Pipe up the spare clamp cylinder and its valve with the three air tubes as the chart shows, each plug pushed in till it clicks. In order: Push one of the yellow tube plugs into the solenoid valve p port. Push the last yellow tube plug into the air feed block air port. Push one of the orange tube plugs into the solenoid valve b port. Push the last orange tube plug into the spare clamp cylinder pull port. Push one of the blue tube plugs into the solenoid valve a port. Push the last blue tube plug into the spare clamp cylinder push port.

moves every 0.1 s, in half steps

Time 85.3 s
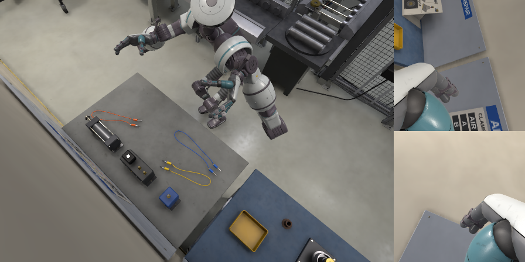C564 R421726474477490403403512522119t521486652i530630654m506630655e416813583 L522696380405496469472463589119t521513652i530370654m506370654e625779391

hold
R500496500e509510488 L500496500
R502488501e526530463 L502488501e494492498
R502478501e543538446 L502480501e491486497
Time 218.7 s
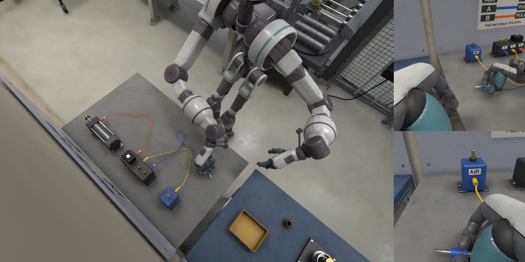C564 R530813334527584453413501451000t524542633i527570635m509554581e482771473 L601770341465586537572500570049t521490653i522394654m508445593e696771425

R458430527501518496500t501504499i501497499e451452499
R441436540505524493500t501503499m500502498e447454510
R426452550505528491500t501504498i501496498e454478526
R415466556506532489500t501505497e463496537
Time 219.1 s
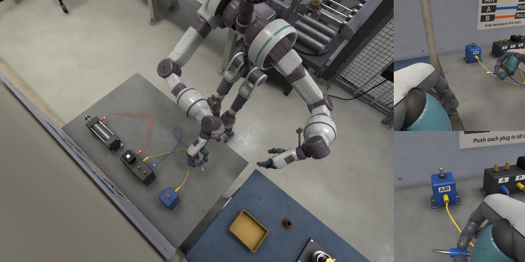C564 R518802341523584451406505466001t524542633i528570635m509556579e472764476 L601770342464586537572500570049t521490653i522394654m508445593e696771425

R413476557505532491500t501506497i501494497e465504543
R411480557503530491500t501507497e468504546
R412490559503530491500t501508496i501493496e471508549
R410492560503532491500t501508497e473508550
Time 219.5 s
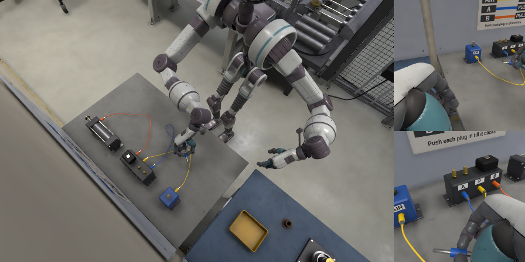C564 R497797355517584448401514491000t525542633i528570635m509556578e465765486 L601770342464586537572500570049t521490653i522394654m508445593e696771425

R410498560503532491500t501509497i501492497e475508550
R410500560502532490500e477510551
R410500559502532490500e477508551
R410502560502532490500e479508552
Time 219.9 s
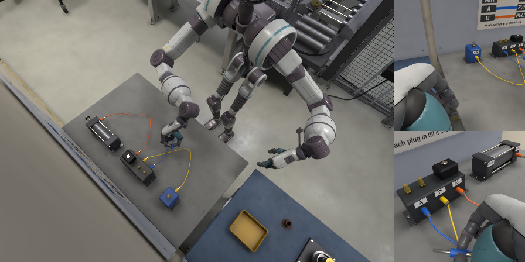C564 R477797368511583445403522514000t525542633i528569636m509556578e459767498 L601770342464586537572500570049t521490653i522394654m508445593e696771425

R408498558499532491500e481506551
R410500559499530491500e483508551
R412502559499530491500e484508549
R410502559497532490500t501508496i501494496e485504548
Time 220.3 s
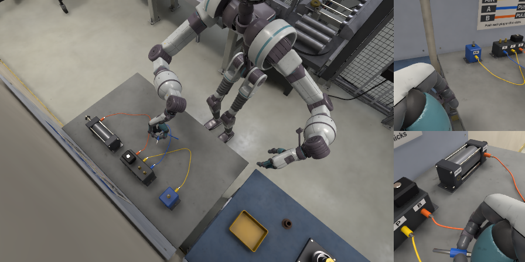C564 R458797380504582442411529535000t525542633i528569636m509556578e455769509 L601770342464586537572500570049t521490653i522394654m508445593e696771425

R409502556497532490500i501493496e497514544
R410506554497530490500t501506497i500495498
R410512552496530492500t501505497i500496498
R407514549496532492500t501504498i500497499
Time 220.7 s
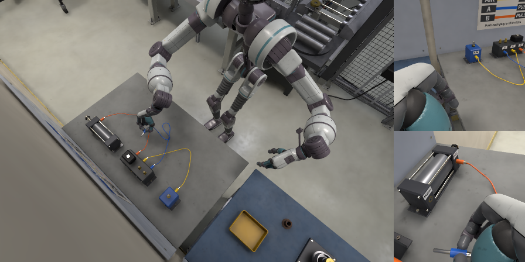C564 R437798392496580440423536553000t525542633i527570636m509556578e454771519 L601770342464586537572500570049t521490653i522394654m508445593e696771425

R409520545496532492500t501505498i501496498e495504530
R412528536496530494500e496502522
R418534525495526496500e501504513
R438540507497516497500e504506501
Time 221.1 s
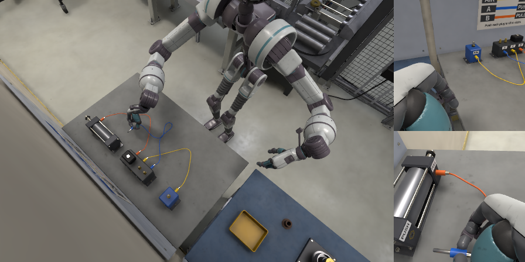C564 R421803398489579439437541565000t525542633i527570636m509556578e454772524 L601770342465586536572500570049t521490653i522394654m508445593e696771425

R457538495498508499500e504504495
R479524492t501506497i501494497
Rt501507497
R500500500
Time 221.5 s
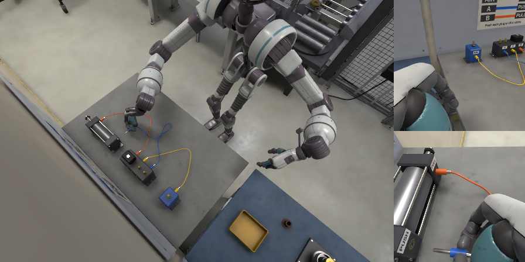C564 R415809397487578439439542567000t525542633i527570636m509556578e455773523 L601770342465586537572500570049t521490653i522394654m508445593e696771425

Rt501504498i500497498
R498500499m500500501
R490500492500502500500
R481500487
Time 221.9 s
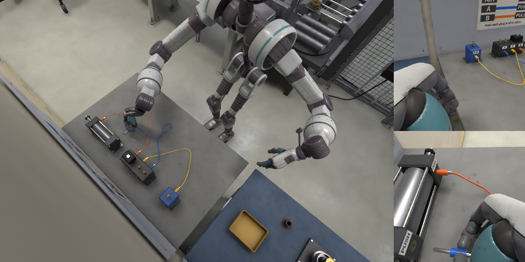C564 R413809396486578439440542568000t525542633i527570635m509556579e455773522 L601770342465586537572500570049t521490653i522394654m508445593e696771425

R479498482501502498500
R480500480
R482500479
R482500480
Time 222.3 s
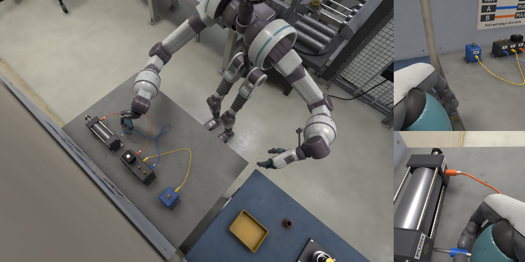C564 R409809392487579440440542568000t525542633i527570635m509556579e455771517 L601770342465586537572500570049t521490653i522394654m508445593e696771425

R482498480
R483500483e496486482
R492500488
hold
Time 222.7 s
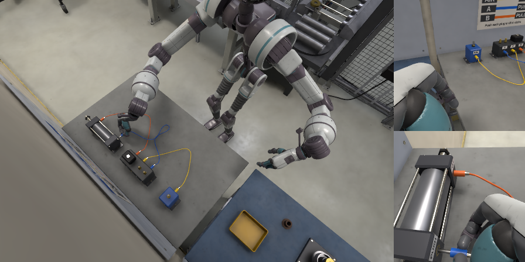C564 R406809389487579440440542568000t525542633i527570635m509556579e454769513 L601770342465586537572500570049t521490653i522394654m508445593e696771425

hold
hold
R496500499503500499500t501505498i501495498m500499501
R495500496506500496500t501508497i501493497
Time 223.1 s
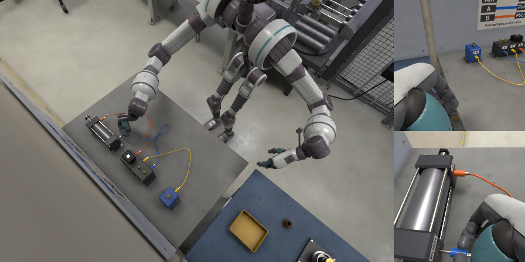C564 R406809389487579440441542569000t525542633i527570635m509556580e454769513 L601770342465586537572500570049t521490653i522394654m508445593e696771425

R494498493507500494500t502510496i502491496
R494500493507500494500t502512494i502489494m500500499
R494502493506500496500t503514493i503487493m500501499
R492502493506500496500t503516492i503485492
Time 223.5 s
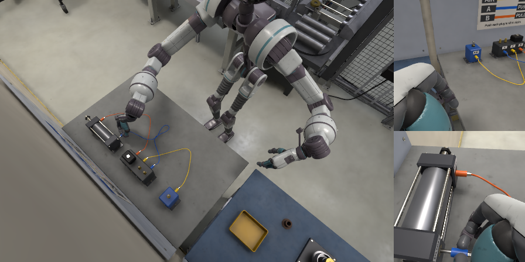C564 R405808388490582444442541570000t524543633i528570636m509555579e454767509 L602770342465586537572500570049t521490653i522394654m508445593e696771425

R492502493507500494500t504518491i503483490
R491502490507502494500t503520489i501481488
R492502493t504521489
R491504495
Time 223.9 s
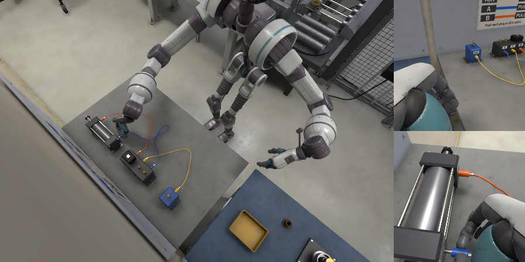C564 R405808387492584447443540572000t524543633i528570636m509556579e454765505 L602770342465586537572500570049t521490653i522394654m508445593e696771425

R492504493
R490504492
R490504492
R489504490
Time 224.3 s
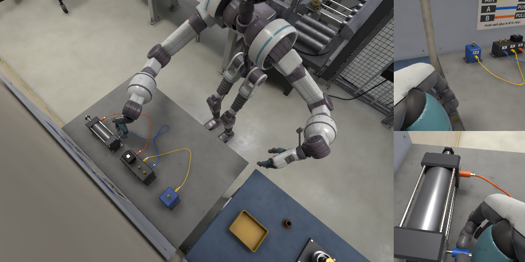C564 R404808386492584447443540572000t523543632i528570636m509556579e454764505 L602770342465586536572500570049t521490653i522394654m508445593e696771425

R487504489
R487504489
R487506489
R489504490t507520490i503480487m500500499
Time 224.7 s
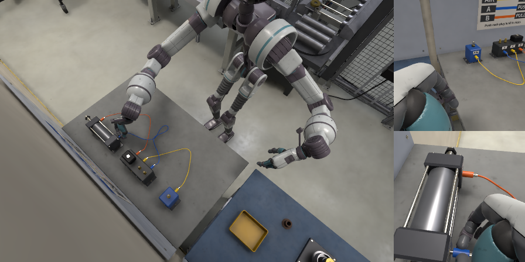C564 R403808385492584447443540572000t522544632i528570636m509556579e454764503 L602770342464586536572500570049t521490653i522394654m508445593e696771425

R489506490
R489506490
R489506490
R489504490
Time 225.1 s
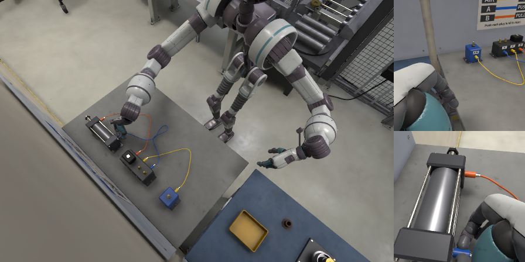C564 R402808384492584447443540572000t522543632i527570636m509556578e454763502 L602770342464586536572500570049t521490653i522394654m508445593e696771425

R489504490t508520489
R488504487t505520490
hold
hold
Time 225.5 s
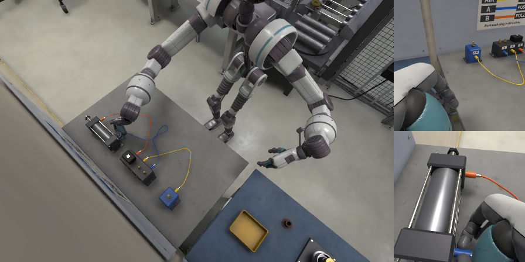C564 R402808384492584447443540572000t521544632i527570636m509556578e454763501 L602770342464586536572500570049t521490653i522394654m508445593e696771425

R489506490
hold
Rt506518492i504481488
R495502496t506515493i504484490
R500500500500500500500t504510496i502489494
Rt501504499i501496498
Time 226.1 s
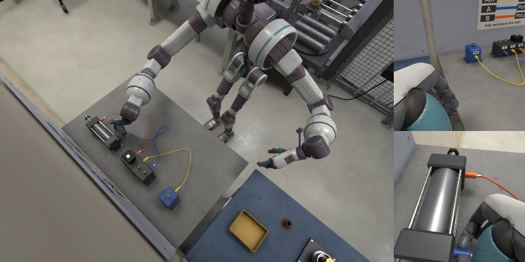C564 R402808384492584447443540572000t521544632i527570636m509556578e454763502 L601770342465586537572500570049t521490653i522394654m508445593e696771425

Rt500500499i500501500
R501500498t500499500
Ri500501500
Rt500499500i500501500
Rt500496500i500503500
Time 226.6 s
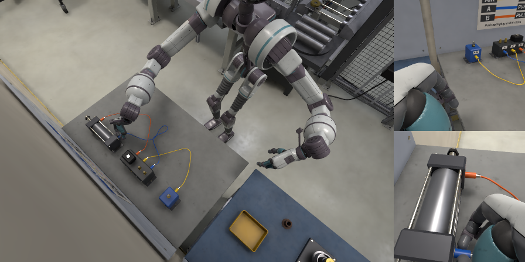C564 R402808384492584447444540572001t520542632i527572636m509556578e454763502 L601770342465586537572500570049t521490653i522394654m508445593e696771425

Rt501491501i499509499m500499504
Rt502491501i498512499m500498508
Rt503496500i499507499m500498509
R499496502i500501500m500500509
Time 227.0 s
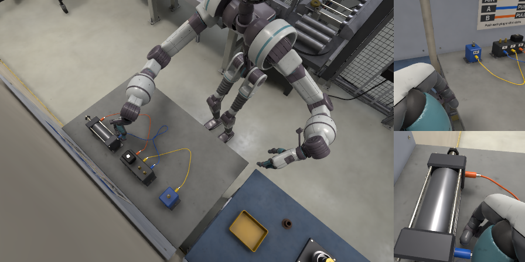C564 R402808384492584447444540572014t522534633i526583635m509554586e454763502 L601770342465586537572500570049t521490653i522394654m508445593e696771425

R505474515t501502500m500501506e487494519
R513448528499500502500t501501501m500501504e481494535
R523428541494500504500e479500550
R533420544491500507500t501497500i500502500m500500501e483504558
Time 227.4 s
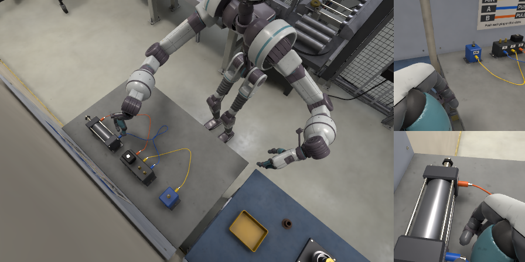C564 R404798389490583445443541571012t524535633i526581635m509555592e451762508 L601770342465586537572500570049t521490653i522394654m508445593e696771425

R537416545488500510500t500494500i499506500e485504558
R540414542487500512500t500491502i499509500e486504555
R542418543487500512500t499490503i498510502e488502549
R544418542488498510500t496489508i497510507e490500545
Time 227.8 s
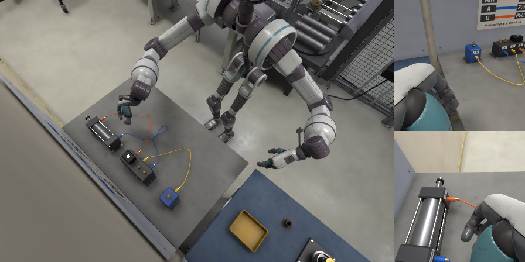C564 R412780398483576437439542568026t524526635i525590636m509555592e448763520 L601770342464586537572500570049t521490653i522394654m508445593e696771425

R545414540488498510500t496489512i497509511e490496539
R543418539487500512500t499491514i498510516e490496533
R541426534490500511500t502492511i499507511e493496525
R536436530490500509500t503489506i500509505e493494519
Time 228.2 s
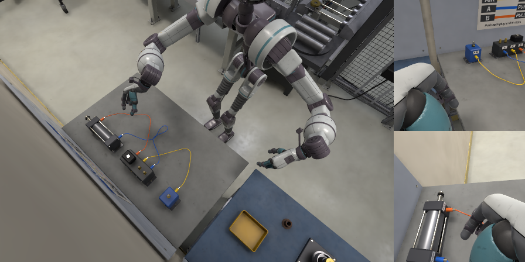C564 R421762406477568431435543563046t521513651i521604654m509555592e446763527 L601770342464586537572500570049t521490653i522394654m508445593e696771425

R528448523493500506500t502489502i500510501e494492511
R521462518t501489500i500512500e494492504
R510476508t501488500i500511500
R504494501500500500500t498489500i500511500
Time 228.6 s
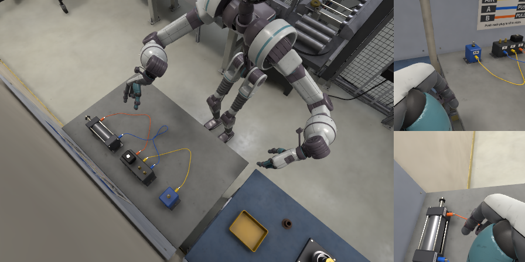C564 R426753410475565429434543562067t524499653i521618654m509555592e445761529 L601770342465586537572500570049t521490653i522394654m508445593e696771425

Rt498489499i500509499
R500500500t498492499i500507499
hold
hold
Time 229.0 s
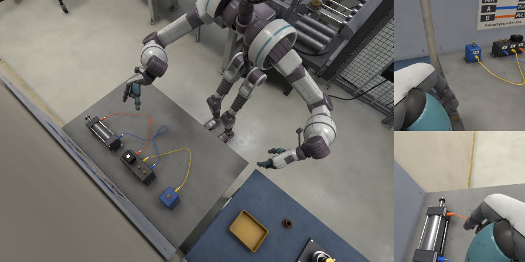C564 R426753410475565428434543562084t521487652i521629653m509555592e445761529 L601770342465586537572500570049t521490653i522394654m508445593e696771425

hold
hold
hold
hold
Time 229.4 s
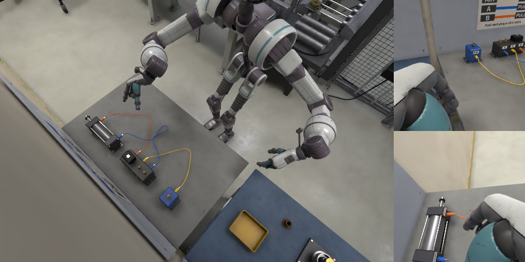C564 R426753410475565428434543562085t521486652i521628653m509555592e445761529 L601770342465586537572500570049t521490653i522394654m508445593e696771425

hold
hold
hold
hold
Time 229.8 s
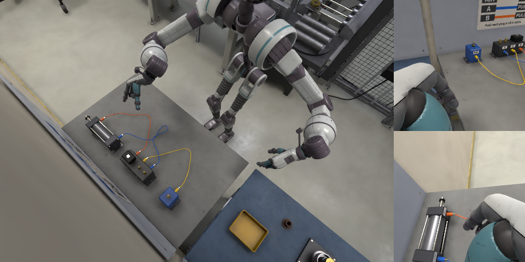C564 R426753410475565428434543562084t521486652i521628653m509555592e445761529 L601770342465586537572500570049t521490653i522394654m508445593e696771425

done
